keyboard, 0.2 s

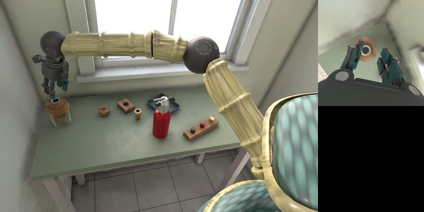R -384 553 679, -28 95 16, 50 0 87, 49. Camera 1560, 5 67 74, 100 -8 0

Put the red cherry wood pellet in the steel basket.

> d44 r6 w9 e2
